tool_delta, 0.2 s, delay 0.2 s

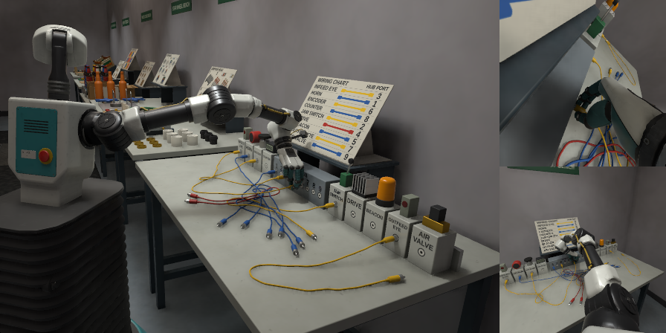R 174 470 1324, -2 100 -1, 43 0 -90, 9, tips 15 33 124, 24 58 126, 7 58 125, -10 43 56, -22 42 51. Base. Camera 522, 1 29 96, 100 -3 0

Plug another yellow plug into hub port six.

R511499500500500500491t502522492i498489496m499490496r500500500l500500500 B500500500
